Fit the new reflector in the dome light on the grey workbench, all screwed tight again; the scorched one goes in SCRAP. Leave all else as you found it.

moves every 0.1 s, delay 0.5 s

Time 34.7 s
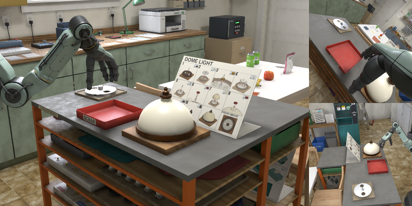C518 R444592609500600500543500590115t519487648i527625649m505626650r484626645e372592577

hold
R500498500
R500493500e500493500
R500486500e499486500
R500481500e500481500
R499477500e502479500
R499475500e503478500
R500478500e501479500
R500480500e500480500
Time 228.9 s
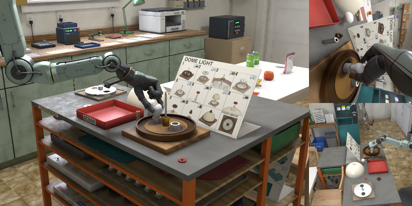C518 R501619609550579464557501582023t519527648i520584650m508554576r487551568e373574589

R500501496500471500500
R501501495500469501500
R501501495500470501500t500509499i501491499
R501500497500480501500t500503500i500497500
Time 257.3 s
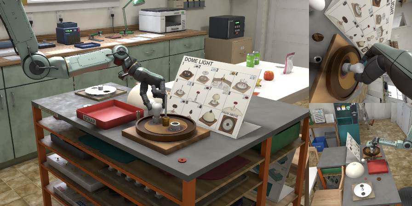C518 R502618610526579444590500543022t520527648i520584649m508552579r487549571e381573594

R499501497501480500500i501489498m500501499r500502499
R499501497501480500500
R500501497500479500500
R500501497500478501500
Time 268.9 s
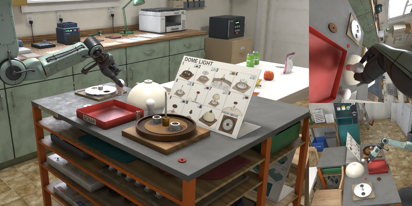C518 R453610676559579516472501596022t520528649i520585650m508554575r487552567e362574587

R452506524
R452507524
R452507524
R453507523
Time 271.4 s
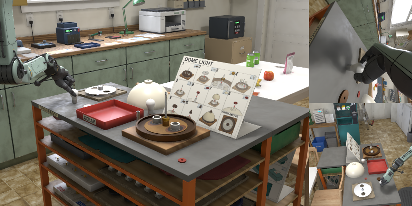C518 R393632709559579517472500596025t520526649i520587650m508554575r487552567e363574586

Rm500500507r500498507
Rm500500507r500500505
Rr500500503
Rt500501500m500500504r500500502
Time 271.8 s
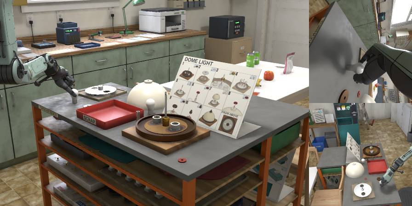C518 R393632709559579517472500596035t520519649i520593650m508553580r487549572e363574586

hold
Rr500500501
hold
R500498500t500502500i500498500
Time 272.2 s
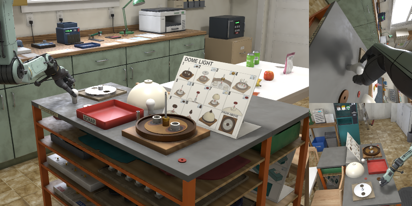C518 R393632709559579517472500596036t520518649i520594650m508553588r487549578e363574586

R501485500t500505500i500495500
R502470499
R508460496500502501500t499504500i500495500
R514459492501504501500t499504500i500495500
R518467490504508502500
R521476490507513503500m500500499
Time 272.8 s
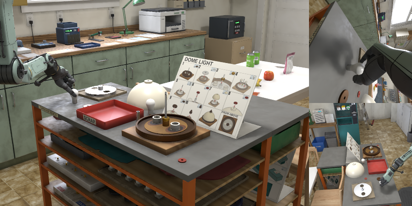C518 R393631709559579517472500596034t520520649i520593650m508553590r487548580e363574585

R525482488508516503500i500499500m500499500
R527485487508517503500t500502500i500498500
R529487485508517503500t501507499i501493499m500500498r500500498
R531488484508516503500t500501500i500499500m500501500r499500500
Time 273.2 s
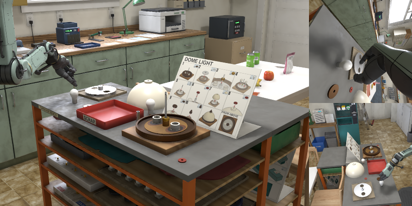C518 R398613706559579516478496598025t519526649i520586650m508553590r487548580e362574583

R532489484508516502500r500500501
R531488485508517502500m500500502r500500501
R531488485508517503500
R531489484507516503500
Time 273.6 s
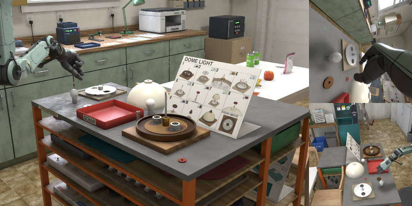C518 R408606701557581512501485599022t519527649i520585650m508552589r487548580e361574580

R531489484507516502500
R530488483508516502500
R529488483508516503500
R529488482508517503500
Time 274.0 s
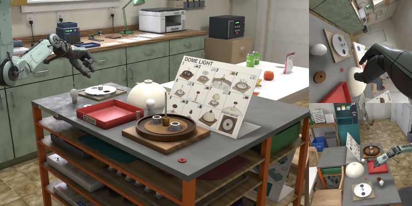C518 R424600693555583508529472591022t519528649i520584650m508552590r487548580e360574578

R529488482508517503500
R529488481507516503500
R528488480507516502500
R527488479508516502500
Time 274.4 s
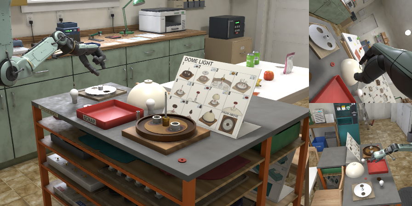C518 R436596686553585505549464580022t519528649i520584650m508552590r487548580e359574580

R525488479508516503500
R525488479508517503500
R525488477507517503500
R524489476507516503500
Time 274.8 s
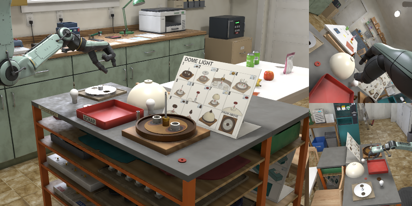C518 R450590676549587503571458557022t519528649i520584650m508552590r487548580e360574583

R523488476508516503500
R523488475508516503500
R522488475507516503500
R521488474507517503500
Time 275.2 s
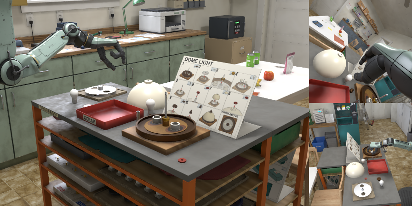C518 R461585666545589503584457532022t519528649i520584650m508552590r487548580e362574586

R520489473507517503500
R520488473507516504500
R519488472508516504500
R519488471508516503500
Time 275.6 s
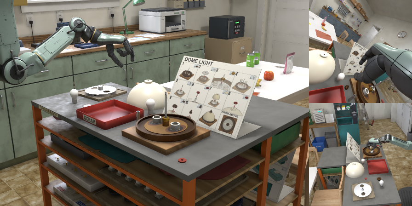C518 R470580657541591504591459508022t519528649i520584650m508552590r487548580e366574590

R519488470507516503500
R518488470507516503500
R517488470507516503500
R517488470507516504500
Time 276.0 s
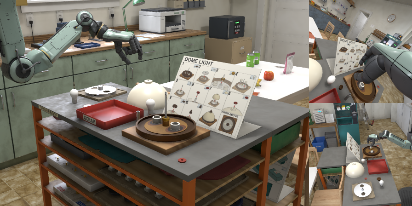C518 R480574643536593506591466477022t519528649i520584650m508552590r487548580e372574595

R517488470507516504500
R517489470507516503500
R516492472508517503500
R515495474508517504500
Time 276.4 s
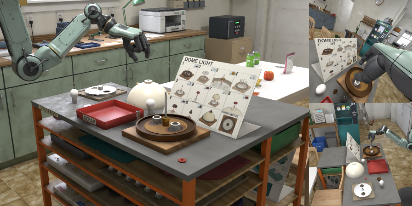C518 R488569629534594510584475451022t519528649i520584650m508552590r487548580e381572598

R513499477507516504500
R512504480507516503500
R510509483505516502500
R508512486503517501500
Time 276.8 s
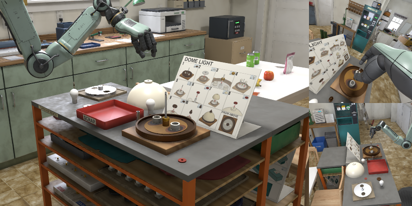C518 R495565618531594513572485432022t519528649i520584650m508552590r487548580e392569600

R506516489501518501500
R504521492500518500500
R503525496499518500500
R502528498499518500500
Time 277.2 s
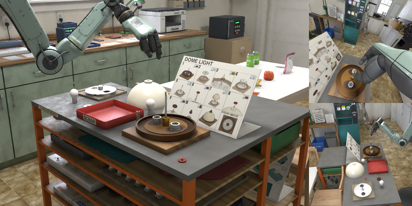C518 R501565608530594517553498415022t519528649i520584650m508552590r487548580e400567600

R501532500500518500500
R500535500500518500500
R500535501500518500500
R500535502500518500500
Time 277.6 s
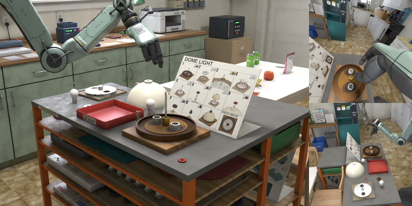C518 R503575603533594509524500403022t519528649i520584650m508552590r487548580e402565602

R500534501500518500500
R500534501500518501500
R500535501500518501500
R500535501501518500500
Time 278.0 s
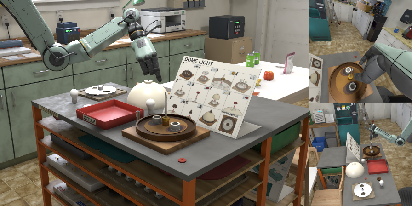C518 R504591603535594499496500400022t519528649i520584650m508552590r487548580e405564604

R501530501501515500500
R501523501500512500500
R500512500500507500500
R499503500
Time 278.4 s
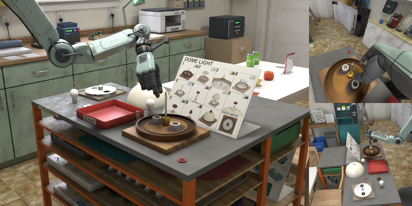C518 R504607603532594488468500405022t519528649i520584650m508552590r487548580e412560607

hold
hold
R500500500
hold
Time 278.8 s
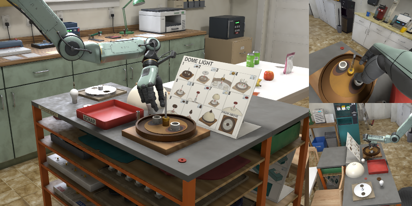C518 R504617603530594482451500413022t519528649i520584650m508552590r487548580e419555610

hold
hold
R509507495
R517516491
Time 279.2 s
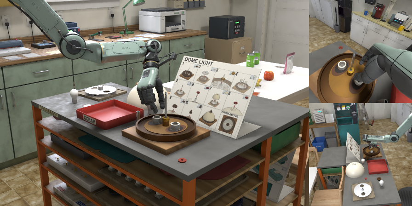C518 R504617603530594483451500413022t519528649i520584650m508552590r487548580e419555610

R516519492
R511519495
R505511497501500500500
hold
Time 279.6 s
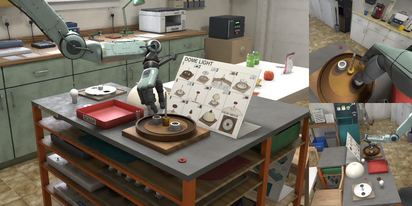C518 R504618603530594483451500413022t519528649i520584650m508552590r487548580e421554610

hold
Rt500503500i500499500
Rt500507500i500495500
Rt500506500i501492500
